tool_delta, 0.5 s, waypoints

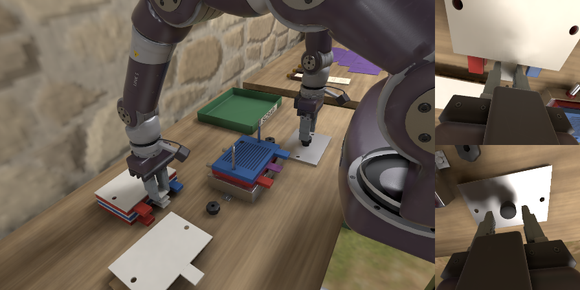R 252 445 714, 1 100 -1, 55 0 84, 50. L -171 451 486, 1 100 0, 55 0 83, 25. Base. Camera 1324, -3 56 83, 100 6 0

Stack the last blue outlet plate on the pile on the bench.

R500500500 L501500492500500500516 B500500500
